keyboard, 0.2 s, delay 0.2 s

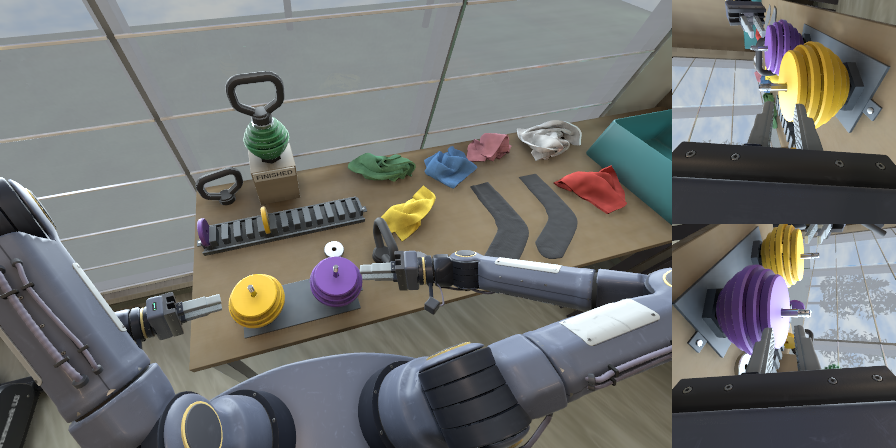R 73 621 318, -96 26 10, -26 -97 2, 22. L -271 619 240, 88 25 40, -23 97 -10, 22. Base. Camera 757, 0 80 60, 100 0 0

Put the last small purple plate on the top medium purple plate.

R> a43 r7 w25 i3 e1 l7 L> a47 r25 k2 e2 j5
